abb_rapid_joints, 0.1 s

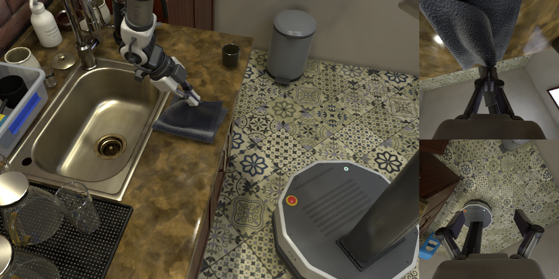R joints 114 0 67 0 -47 0, 679 -247 1055, 0 0 -100, 0 -100 0, 96. L joints 105 55 85 -7 -45 -9, 350 500 887, -23 -48 -84, 62 -74 26, 3. Torso joints 825. Camera -226 796 1569, 51 -31 -80, -51 -86 1
T_ROB_R: MoveAbsJ [114.4,0.0,67.2,-0.1,-47.1,0.0], vmax, fine, tool0;
T_ROB_R: g_MoveTo 96.0;
T_ROB_L: MoveAbsJ [105.3,55.4,85.4,-7.1,-45.3,-8.6], vmax, fine, tool0;
T_ROB_L: g_MoveTo 2.7;
Set_torso [825.4];

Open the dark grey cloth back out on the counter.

T_ROB_L: MoveAbsJ [105.8,56.6,85.6,-8.2,-45.2,-8.8], vmax, fine, tool0;
T_ROB_L: g_MoveTo 0.0;
